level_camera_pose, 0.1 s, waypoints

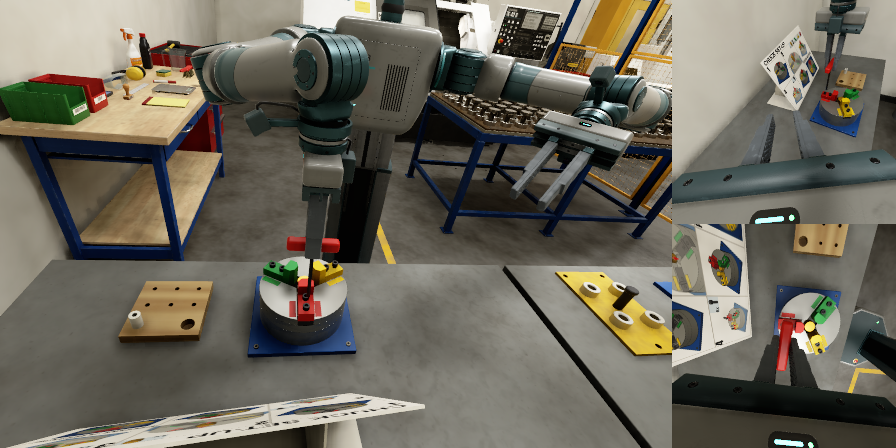R 1 319 406, 0 100 0, -6 0 100, 17. L 343 215 458, -63 54 -55, -66 0 75, 32. Base. Camera 567, 7 56 83, 99 -12 0
R500580352500600500494500600017 L586554364437554445434500575032 B500500500

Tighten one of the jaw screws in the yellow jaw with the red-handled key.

R501576355500600500431500572000
